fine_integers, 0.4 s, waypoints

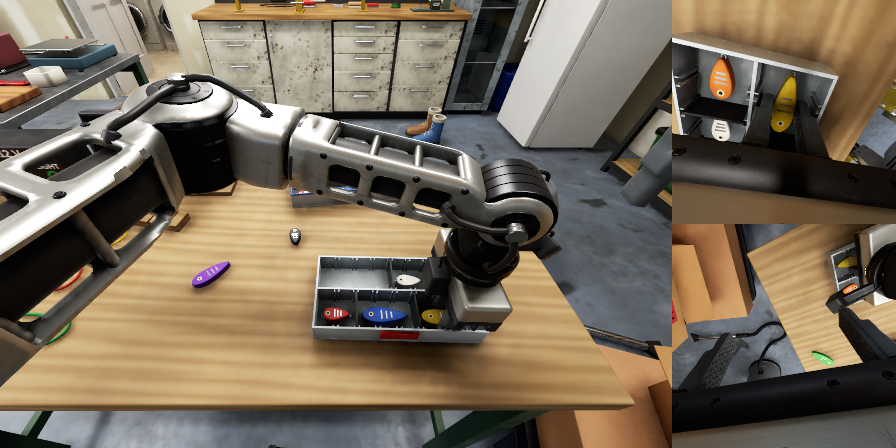R 321 -279 1088, 0 0 -100, 8 100 0, 110. L 322 -122 858, 0 0 -100, -100 -7 0, 23. Base. Head 6 45. Camera 121 9 1225, 71 8 -70, 11 -99 0
32121,-27909,108805,1207,31350,29,11000,32243,-12176,85826,23019,-21353,8,2271,0,0,0,1070,7792

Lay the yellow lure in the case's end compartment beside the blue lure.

32320,-27887,108805,1205,31352,28,11000,32312,-12183,85659,23155,-21269,-14,2272,-17,3,-10,1052,7782
